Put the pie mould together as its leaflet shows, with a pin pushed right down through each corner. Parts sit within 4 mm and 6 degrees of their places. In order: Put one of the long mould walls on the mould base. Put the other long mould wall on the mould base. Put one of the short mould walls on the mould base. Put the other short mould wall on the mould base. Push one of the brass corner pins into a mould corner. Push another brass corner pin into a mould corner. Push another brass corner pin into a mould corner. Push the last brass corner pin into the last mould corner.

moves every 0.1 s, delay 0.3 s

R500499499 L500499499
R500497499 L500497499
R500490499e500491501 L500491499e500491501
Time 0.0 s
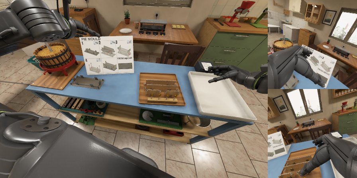C551 R587572332426556538545499589081t513490603i518589604m503590605r489590602l476588586e619581227 L452538363559553561570504429081t513510603i518411604m503411605r489410602l476412586e380535282 E523551

R500481499e500482501 L499481498e500482500
R500473498e500475501 L499472498e500476501
R499470498e500473502 L499469498e501476503
R499470499e500474502 L500470499e501476503
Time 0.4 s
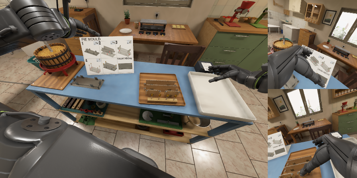C551 R587572332427556538545499589081t513490603i518589604m503590605r489590602l476588586e619581227 L452538363559553561570504429081t513510603i518411604m503411605r489410602l476412586e380536283 E523551

R500474499e500475502 L500474499e500477502
R500476499e500477501 L500476499e500477501
R500480499e499479499 L500481498e500477499
R500487499e499484499 L500488498e499481498
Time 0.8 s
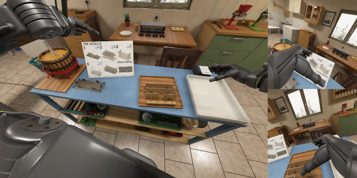C551 R587571332427556538545499589081t513490603i518589604m503590605r489590602l476588586e619580228 L452537363559553561570504429081t513510603i518411604m503411605r489410602l476412586e381536283 E523551

hold
hold
L499499499
hold
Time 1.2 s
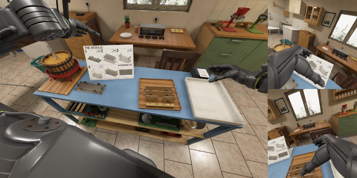C551 R587572333426556538545499589081t513490603i518589604m503590605r489590602l476588586e619581227 L452538363559553561570504429081t513510603i518411604m503411605r489410602l476412586e380536283 E523551

hold
hold
B506497492
B518491477
B531483462
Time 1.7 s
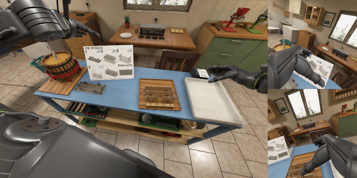C551 R587572333426556538545499589081t513490603i518589604m503590605r489590602l476588586e619581227 L452538363559553561570504429081t513510603i518411604m503411605r489410602l476412586e380535282 E523551

B540478450
B546474442
B547473440
B544475445
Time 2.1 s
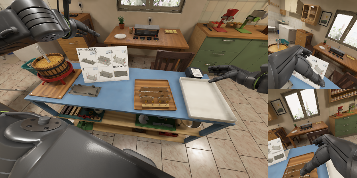C551 R588571333427557538545499589081t513490603i518589604m503590605r489590602l476588586e622581229 L453538363559553561570503429081t513510603i518411604m503411605r489410602l476412586e383536284 E523551

B536480455
B525487468
B512494484
hold
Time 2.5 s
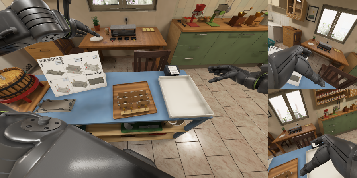C551 R587573332426556537545500589081t513490603i518589604m503590605r489590602l476588586e618581226 L452538363559554561570503429081t513510603i518411604m503411605r489410602l476412586e379535281 E523551

hold
hold
hold
hold
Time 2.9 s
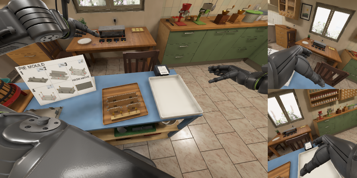C551 R587572332426556538545499589081t513490603i518589604m503590605r489590602l476588586e618581226 L452538362559554561570504429081t513510603i518411604m503411605r489410602l476412586e379535280 E523551

hold
hold
hold
hold
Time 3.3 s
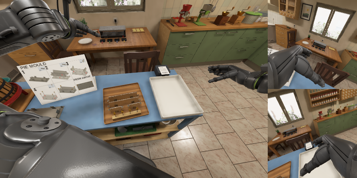C551 R587572333427556538545499589081t513490603i518589604m503590605r489590602l476588586e619581227 L452538363559553561570504429081t513510603i518411604m503411605r489410602l476412586e381535283 E523551

hold
hold
E505500
E526498
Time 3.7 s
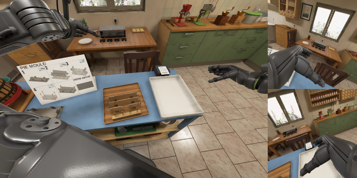C551 R587572332427556538545499589081t513490603i518589604m503590605r489590602l476588586e619581227 L452538363559553561570504429081t513510603i518411604m503411605r489410602l476412586e380535282 E523551

E558496
E590494
E610493
E613493
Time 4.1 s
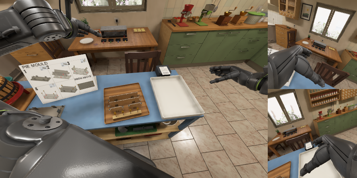C551 R590572330428556540548499588081t513490603i518589604m503590605r489590602l476588586e619581224 L456538364561553559568504427081t513510603i518411604m503411605r489410602l476412586e382535285 E524551

E596494
E564496
hold
hold
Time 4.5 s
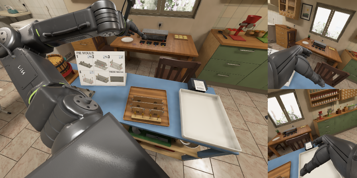C549 R618573291446556563576499565081t513490603i518589604m503590605r489590602l476588586e608581182 L505539370577553534538504408081t513510603i518411604m503411605r489410602l476412586e408536323 E545549

hold
hold
hold
hold
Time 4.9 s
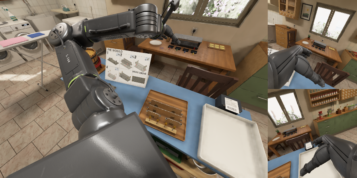C548 R630573255466556575591499542081t513490603i518589604m503590605r489590602l476588586e589582153 L543539363584553511511504401081t513510603i518411604m503411605r489410602l476412586e436536344 E561548

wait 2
Li501500500r500513501l500504502
Li502500500m501500500r500537494l502524506
Lm502500500r502553471l505549493
Lr502542456l506551470
Lr502521463l504531460
hold
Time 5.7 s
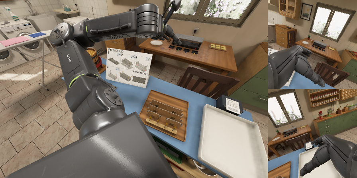C548 R630573254466556575591499542081t513490603i518589604m503590605r489590602l476588586e589582152 L543539363584553511511504401081t513510603i519411604m503411605r489424603l477419589e437536344 E561548

Ll500500489
L499500498500501500500t500499500i500504501m500502500r500500496l500499496
L497503489500511503500t500493501i500510501m500507500
L495508477501524507500t500489501i500514501m500512500
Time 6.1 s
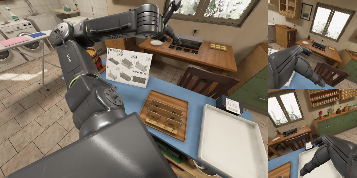C548 R630573254466556575591499542081t513490603i518589604m503590605r489590602l476588586e589582152 L543539363584553511511504401081t513511603i520411604m505411605r491467560l482468554e437536344 E561548

L493512469501533509500t500485501i500512500m500512500
L492516467502538510500t500487500i500511500m500512500
L494519470502539510500t500488500i500511500m500512500
L497522474504539509500t500487500i500512500m500512500
